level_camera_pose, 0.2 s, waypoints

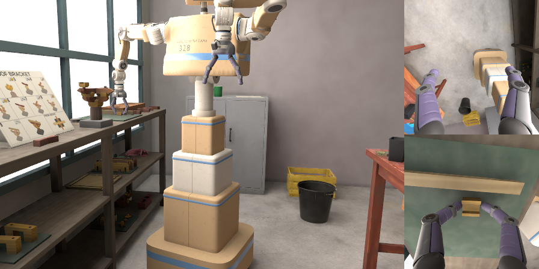R -524 232 2159, 0 100 -1, 99 0 -12, 37, tips 0 -27 146, 0 27 147. L 78 13 1306, 0 100 0, -90 0 44, 126, tips 0 75 146, 0 -74 147. Base. Camera 1078, 0 17 99, 100 -1 0
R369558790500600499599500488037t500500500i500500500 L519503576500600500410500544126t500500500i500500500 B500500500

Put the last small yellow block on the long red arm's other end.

R369558790500600499599500488016t500504500i500497500 B500499500
